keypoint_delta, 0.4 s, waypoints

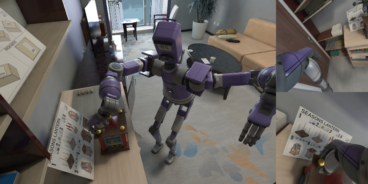R -249 683 495, 4 100 -1, -99 4 12, 25, tips 13 25 124, 23 66 125, 6 64 125, -10 43 55. L 426 525 371, 0 100 0, 66 0 75, 96, tips 15 12 123, 21 -106 124, 4 -106 125, -13 -107 122. Base. Camera 893, -3 63 77, 100 4 0

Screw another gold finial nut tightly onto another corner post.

R502501496491500549507501466t502499500i501504500m500505500r500498508 L500500500500500500500500500 B500500500
